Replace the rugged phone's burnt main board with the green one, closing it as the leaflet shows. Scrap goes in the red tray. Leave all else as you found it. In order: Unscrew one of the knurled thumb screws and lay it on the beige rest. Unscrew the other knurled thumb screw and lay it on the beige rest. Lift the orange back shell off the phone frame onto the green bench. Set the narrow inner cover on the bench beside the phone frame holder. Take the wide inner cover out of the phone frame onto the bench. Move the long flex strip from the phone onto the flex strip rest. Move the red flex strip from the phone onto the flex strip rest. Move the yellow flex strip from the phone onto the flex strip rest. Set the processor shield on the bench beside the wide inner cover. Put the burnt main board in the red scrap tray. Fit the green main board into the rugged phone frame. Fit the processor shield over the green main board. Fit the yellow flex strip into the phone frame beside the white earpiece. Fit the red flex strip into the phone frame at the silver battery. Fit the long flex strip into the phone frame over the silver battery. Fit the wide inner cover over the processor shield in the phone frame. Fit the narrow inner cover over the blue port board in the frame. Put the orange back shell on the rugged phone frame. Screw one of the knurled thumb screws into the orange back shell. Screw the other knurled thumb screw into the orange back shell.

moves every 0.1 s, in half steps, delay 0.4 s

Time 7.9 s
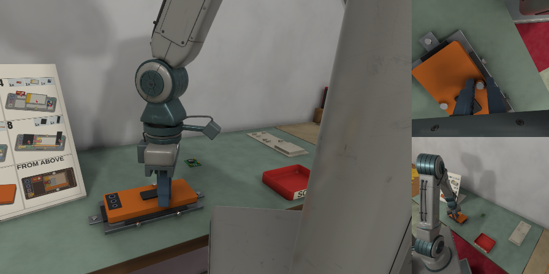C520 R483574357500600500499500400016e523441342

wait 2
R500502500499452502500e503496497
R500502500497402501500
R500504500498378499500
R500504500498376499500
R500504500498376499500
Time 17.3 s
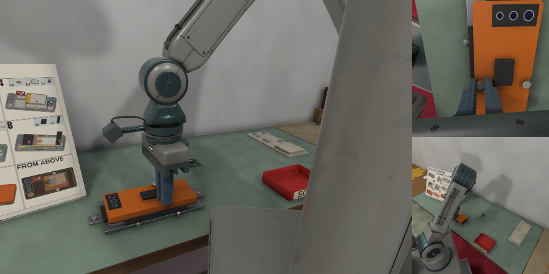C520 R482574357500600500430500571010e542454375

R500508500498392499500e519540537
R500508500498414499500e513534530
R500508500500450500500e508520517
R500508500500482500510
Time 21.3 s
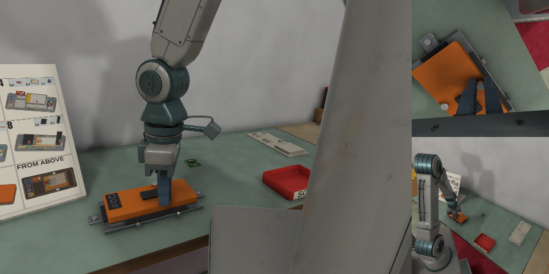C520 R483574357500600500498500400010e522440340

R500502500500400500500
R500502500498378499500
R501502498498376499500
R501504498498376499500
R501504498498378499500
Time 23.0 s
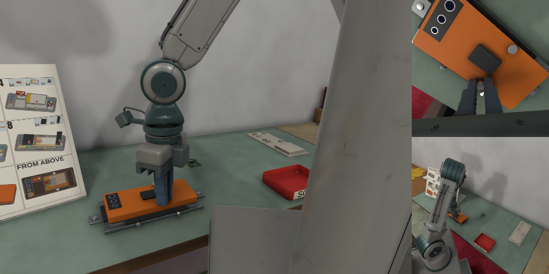C520 R482574357500600500512500599010e536447365

R502506501500376500500e529536548
R502506501498376499500
R502506501498378499500
R500506500498380499500e521542542
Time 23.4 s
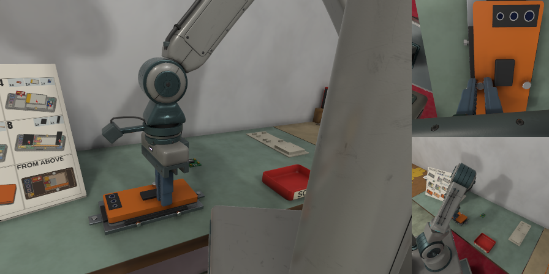C520 R482574356500600500430500571010e541453374

R500506500499394497500
R500506500499414497500
R500506500500450500500
R499506502500482500510
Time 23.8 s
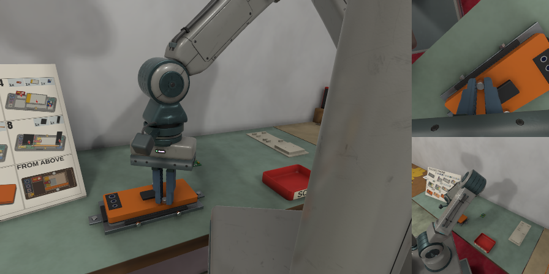C520 R483574357499600500401499490010e546462384

R500506500500498500506
R500506500
hold
R500502500500508500500
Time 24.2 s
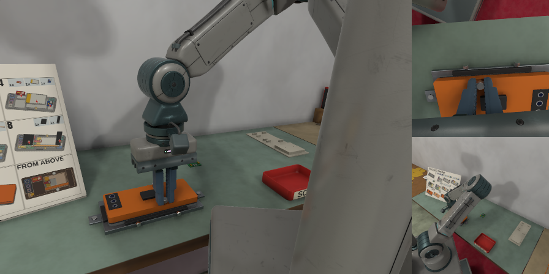C520 R483574357499600500413500451015e548466388

R500498500500550500500e499484487
R500494500500596500500
R500494500500618500500
R500498500500622500500
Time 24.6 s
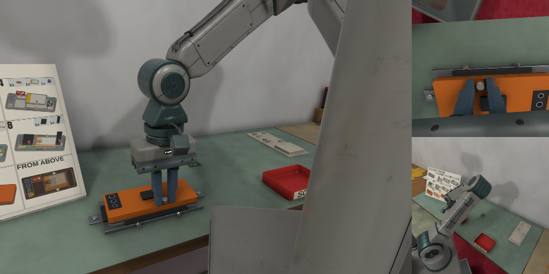C520 R483574357499600500412499453016e547466387

R500502500500624500500
R502502501503624499500e479460454
R502502501503624499500
R502502501502622501500
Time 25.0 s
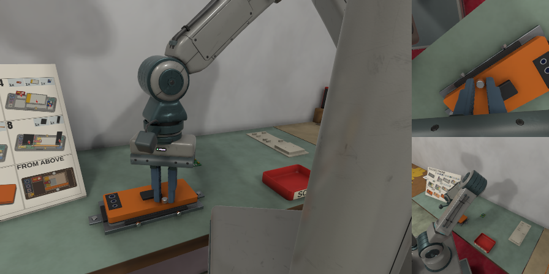C520 R482573357500600500404500528016e545458380

R500502500502622501500
R500502500500622500500
R500502500500624500500
R502502501502624501500e484478456
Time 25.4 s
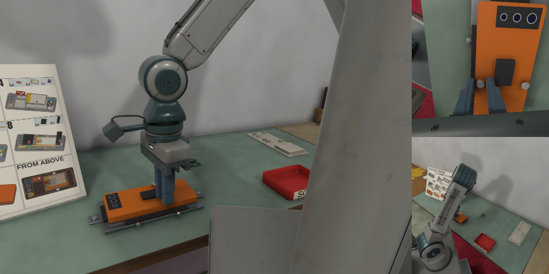C520 R483573357500600500462500592016e539450370

R501502498502622501500
R501502498500622500500
R500502500500622500500
R500502500500624500500
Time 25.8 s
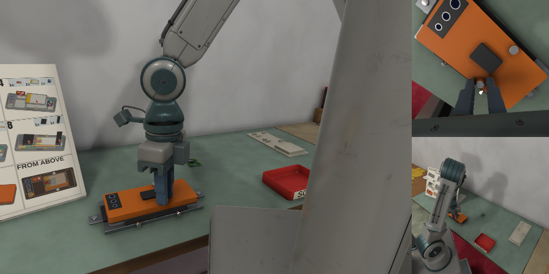C520 R483573357500600500549500587016e535445360

R500502500502624501500
R500502500503622499500
R500502500501622498500
R500502500500622500500e491492472
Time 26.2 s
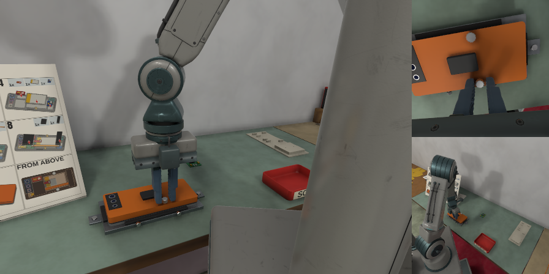C520 R483573357500600499599500516016e530442352

R500502500502620501500
R502502501502616501500
R501506498502606501500
R501510498502588501500
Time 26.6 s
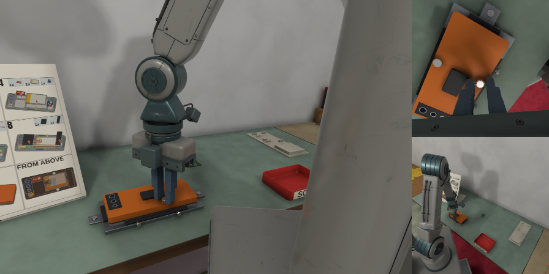C520 R482573357500600499574499433016e526441345

R500508500500552500500
R500504500500520500490
hold
hold
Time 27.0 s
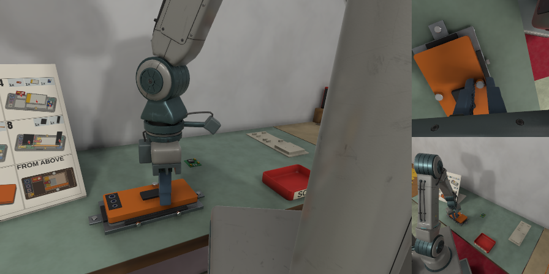C520 R483574357499600500507500400016e522440339

hold
hold
hold
R501502498498450499500
R501502498498400499500
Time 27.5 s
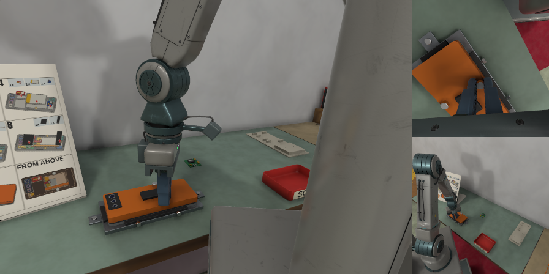C520 R483574357499600500498500400010e522440339

R501502498498376499500
R501504498498376499500
R500504500498376499500
R500504500498378499500
R500504500498378499500e524506539
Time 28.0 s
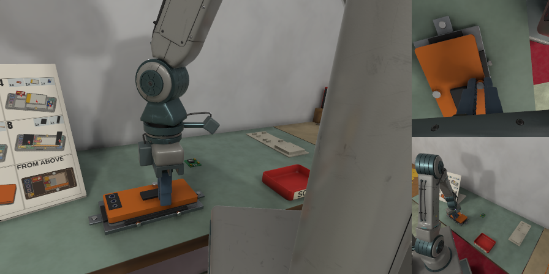C520 R483574357500600500553500415010e524441343

R500504500498378499500
R500504500498376499500
R500504500499376497500
R500504500499378497500
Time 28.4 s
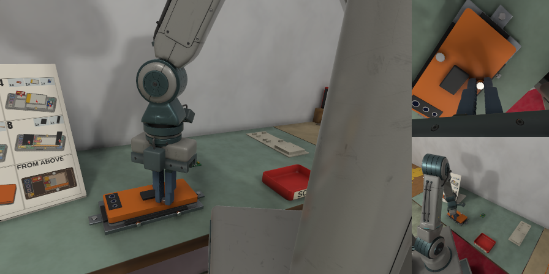C520 R482574357500600500599500488010e528442349

R500504500498378499500e526516544
R500504500498378499500
R500504500498378499500
R500504500498378499500e528524545
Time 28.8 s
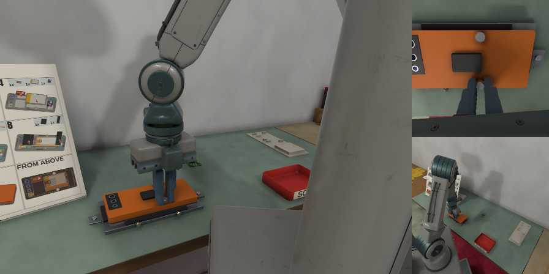C520 R482574357500600500571500570010e532444357

R500504500500376500500
R500504500500376500500e527528547
R500504500500378500500
R502504501498378499500
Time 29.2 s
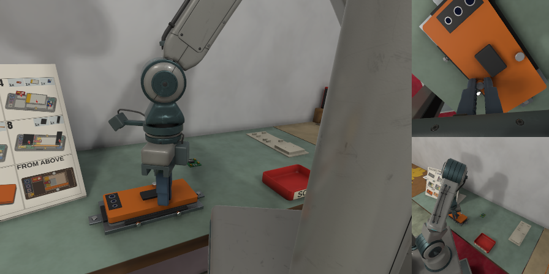C520 R482574357500600500490500599010e537448367

R500506500498378499500e527538547
R500506500498378499500
R500506500498380499500
R500506500500392500500e519536537
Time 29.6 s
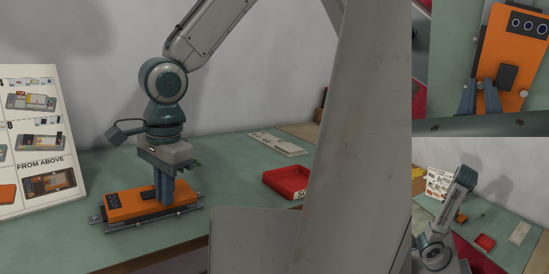C520 R483574357500600500416500554010e542455376

R500504500500414500500
R500502500498450499500
R501500498
R500498500500498500500
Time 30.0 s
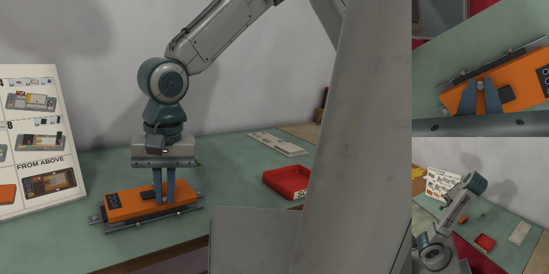C520 R482574357500600500404500472010e546463385

hold
hold
hold
R501500498
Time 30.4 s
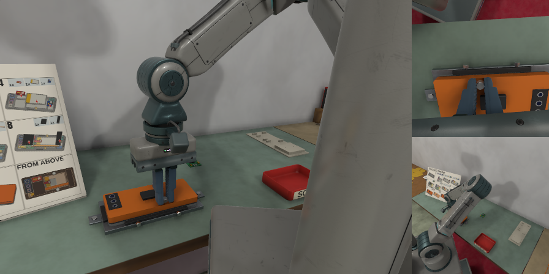C520 R483573357500600500413500451010e548465387

R501496498
R500492500
R500490500
R500488500
R504484502500504500500
R515478515500524500500
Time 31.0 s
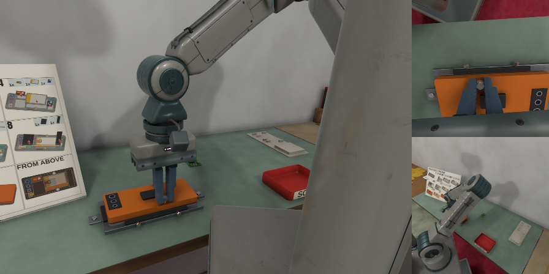C520 R483573357500600500413500451010e548465387

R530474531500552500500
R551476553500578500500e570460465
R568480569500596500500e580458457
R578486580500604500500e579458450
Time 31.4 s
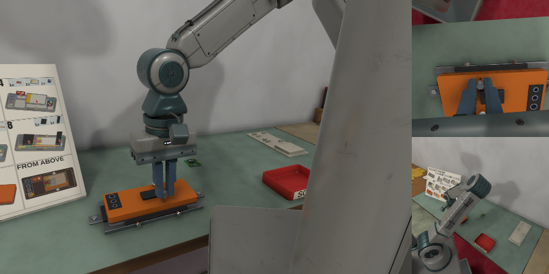C520 R483569357500600500411500454010e552462385

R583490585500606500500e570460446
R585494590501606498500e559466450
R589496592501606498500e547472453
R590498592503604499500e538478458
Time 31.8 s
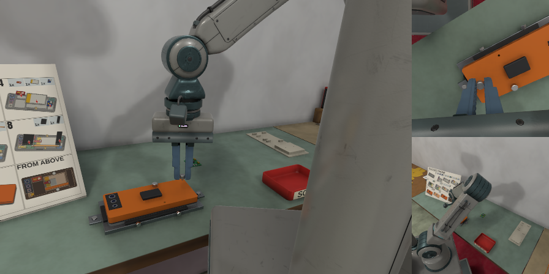C520 R494564369500600500401500512011e567453376

R592498593503604499500e532484468
R592502593501604498500
R591504595501606498500
R591506595501606498500
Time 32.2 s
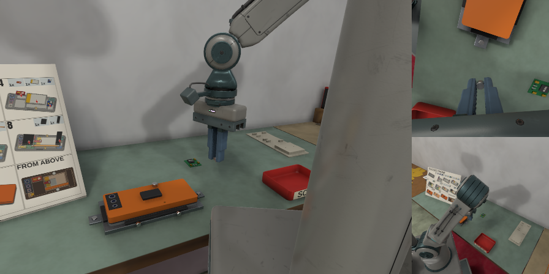C520 R512562388500600500438500578010e578448367

R591508595501604498500
R591510595501604498500
R591512595503604499500e514522522
R590514592503604499500e514528528
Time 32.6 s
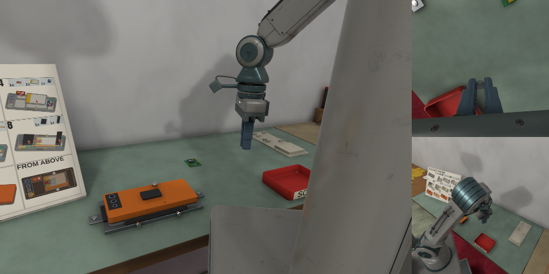C520 R531562408500600500511500599010e582447365

R589520590501604498500e509532534
R581524584501600498500e505534539
R570528575501588498500e503536538
R553530554501560498500e502532531
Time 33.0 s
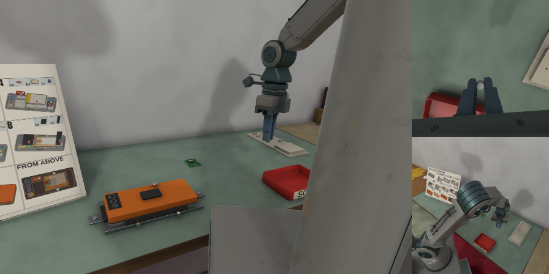C520 R550564429500600500577500564010e585452370

R531530533501532498500e503526523
R513520515
hold
hold
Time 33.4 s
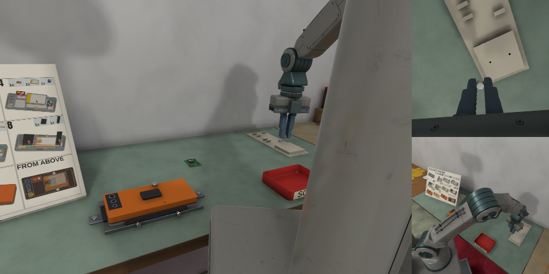C520 R567569446500600499600500501010e586460379

hold
hold
R492510494503500503500
R484516491503500508500
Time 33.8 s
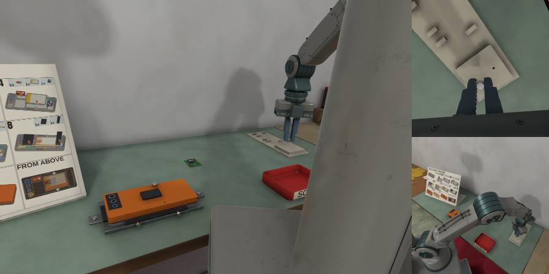C520 R570572449500600499600500492010e586463381

R488518493501500513500
R497518497500500520500
R501516498500500524500
R503514499502500525500
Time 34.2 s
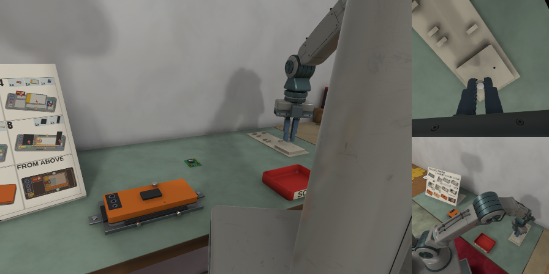C520 R568573448499600500600501493010e587462380

R500508500502500516500
R500506500
R500504500500500496500
R502504501499500488500
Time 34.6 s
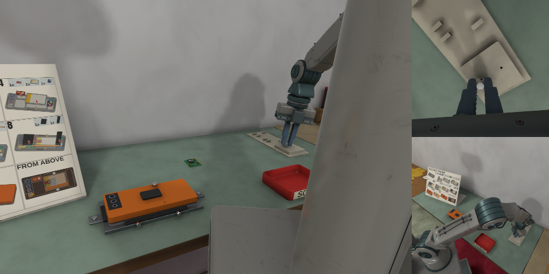C520 R568576447484599501598516493010e596466379

R500506500498500479500
R500504500499500473500
R498502499500500476500
R499502502499500482500
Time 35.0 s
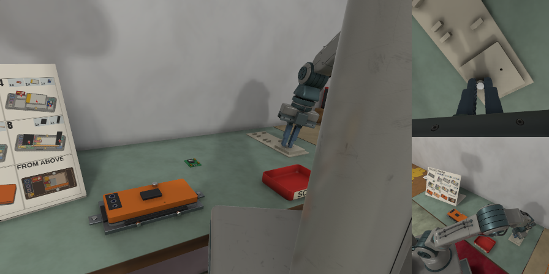C520 R568576448482598501598518493010e596467380

R500502500
hold
hold
R500504500
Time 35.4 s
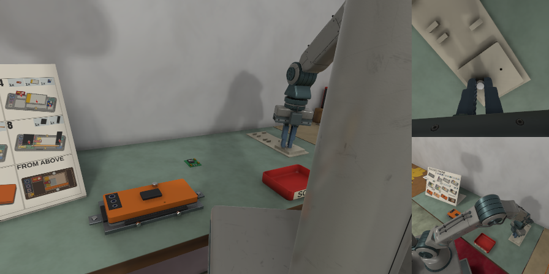C520 R568577447498600500600502492010e586464382

R499506502
R500506500
R500506500
hold
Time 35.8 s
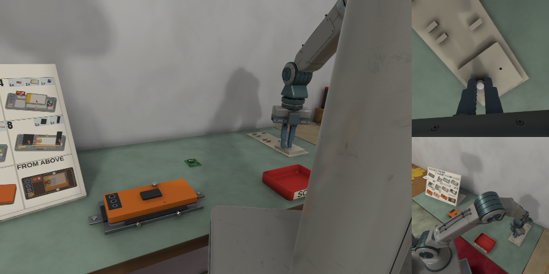C520 R568577447500600500600500493010e585464382

hold
hold
R500502500500500500510
R500502500500500500507
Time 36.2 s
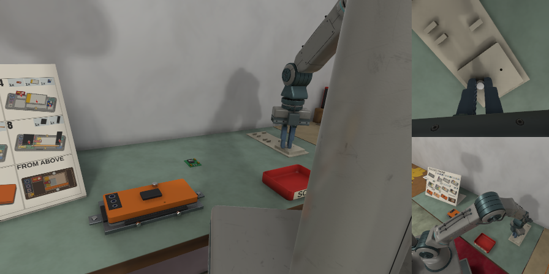C520 R568578448500600500600500492010e585464383

hold
hold
hold
hold
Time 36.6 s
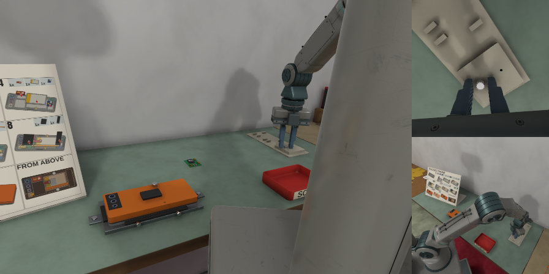C520 R568578448500600500600500492017e585464383

R500498500
R500494500
R500490500
R499484497500504500500
R486474487500516500500
R467464475500534500500
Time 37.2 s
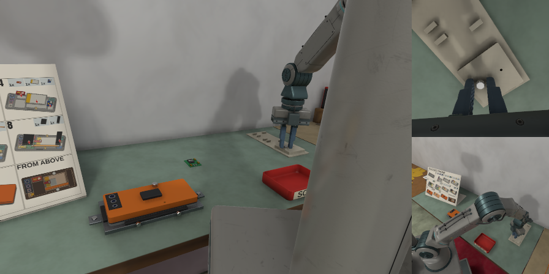C520 R568577448500600500600500493017e585464382

R440464454501556498500
R415468434501574498500
R399474421501582498500e428442451
R396480415500582500500e429448449
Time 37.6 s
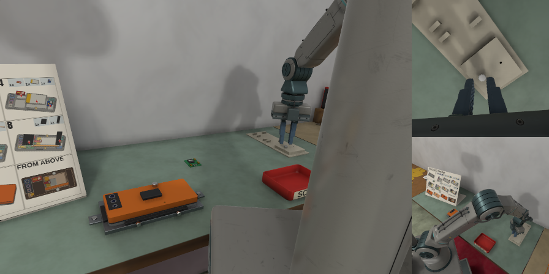C520 R565572445500600500598500480017e582459379

R396486415500580500500e427456448
R394490414502580501500
R391494415502580501500
R392496413500578500500
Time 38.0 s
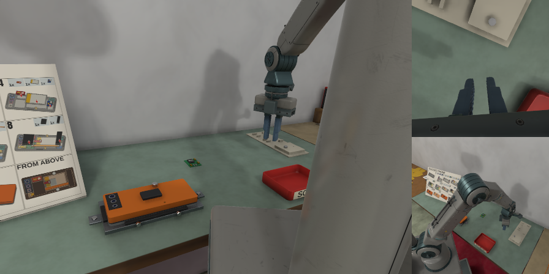C520 R545566429500600500573500431017e567448370

R394498414500576500500
R393500416500576500500
R393504416500578500500
R397506417500576500500
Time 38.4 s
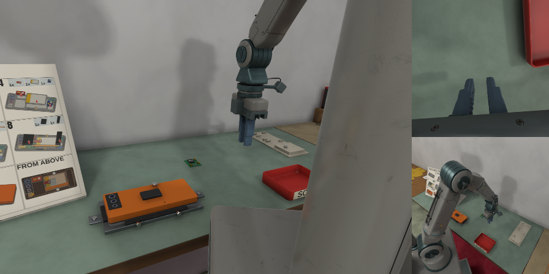C520 R523564411500600500523500403017e551441359

R420506434500558500500
R445506456500540500500
R459508469500530500500
R461506470500528500500
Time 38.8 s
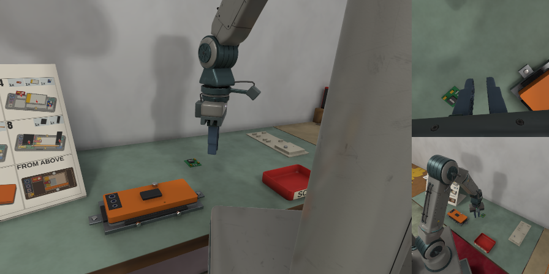C520 R501564393500600500469500405017e537439350

R462506468500528500500e458500462
R462508468502530501500e439502440
R458510466502530501500e432506431
R458512466500530500500e432512431
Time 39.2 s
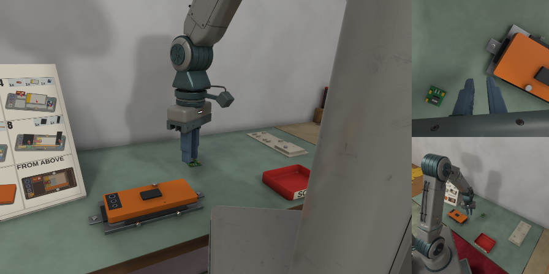C520 R490565384501600500445500416017e531440347

R460512467500530500500e432516426
R461514470502526501500e438520431
R464520473502520501500e448522444
R475520482502514501500e463518464
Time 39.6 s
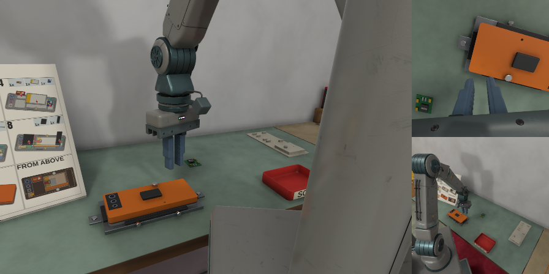C520 R482567377500600500428500431017e517441334

R489514491e484508482
hold
hold
hold
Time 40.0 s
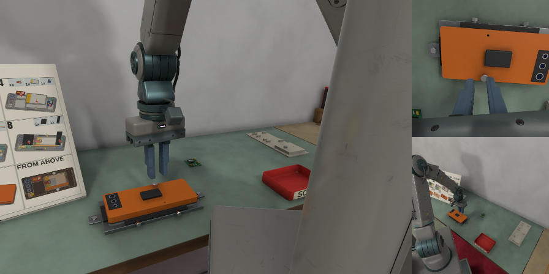C520 R475570372500600500418500443017e505446323

R499514502
R499524502e484512502
R499522502498498499500e484512497
R500514500e488508493
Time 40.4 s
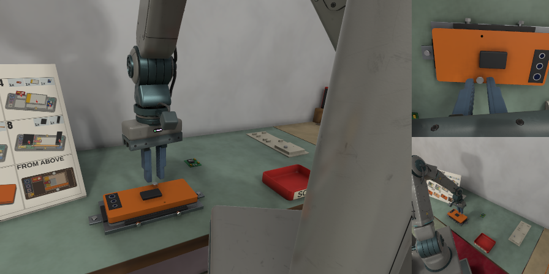C520 R475571371500600500418500443017e505446322

Re493504490
hold
R500504500
hold
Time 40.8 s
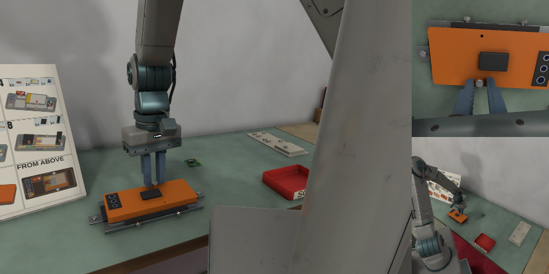C520 R475574372500600500418500443017e501449323

R500502500500500500483
hold
hold
hold
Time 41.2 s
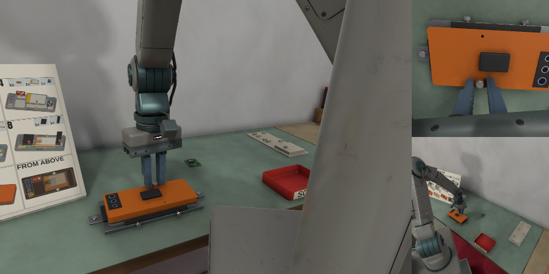C520 R475575372500600500418500443017e500450322

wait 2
R500502500499452502500
R501502498499402502500
R500502500500378500500
R500502500498376499500
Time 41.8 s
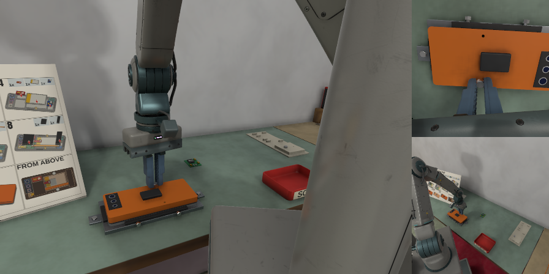C520 R475575372501600500418500443010e500450322

R502504501498376499500
R502504501498378499500
R502504501498378499500
R502504501498378499500
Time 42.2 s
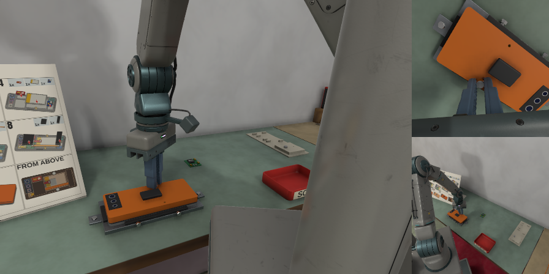C520 R475575372500600500483500401010e505447329

R502504501498376499500
R501504503498376499500
R501504503498378499500
R501504503498378499500
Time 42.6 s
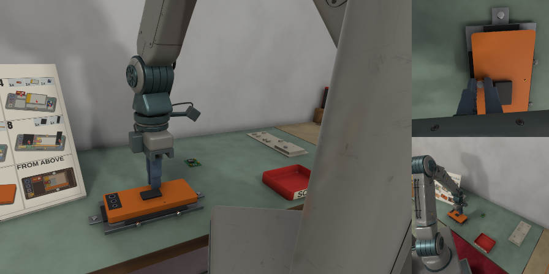C520 R475574371500600500566500425010e510445336

R501504503498378499500
R501506503498378499500
R501506503498378499500
R500506504500378500500
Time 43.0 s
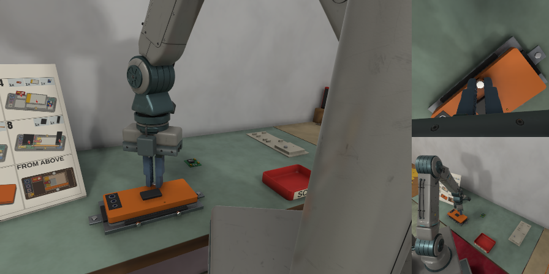C520 R475574371500600500600500506010e515445342

R500506504500378500500
R500506504498378499500
R499506502498376499500
R499506502500376500500
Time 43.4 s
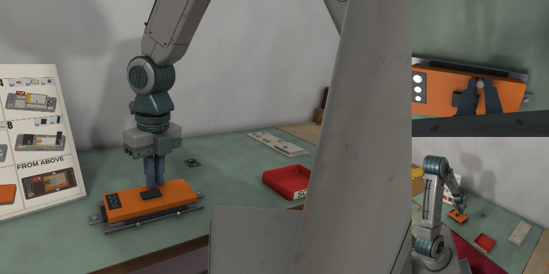C520 R475574371500600500558500581010e520445349

R499506502500378500500
R499506502498378499500
R499506502498378499500
R499506502498378499500
